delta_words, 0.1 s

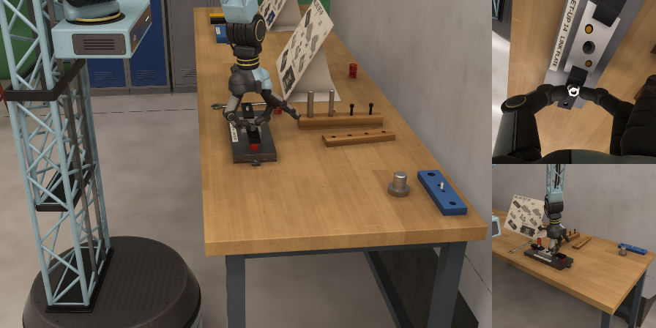R 12 699 1563, 6 100 3, 91 -6 41, 17, tips 0 -21 157, 30 125 157, 0 18 160, -30 125 157. Base. Camera 775, 0 47 89, 100 1 0

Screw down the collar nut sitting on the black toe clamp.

R down 1 ccw 9 close 6t500503500i500500500m500496500r500500500
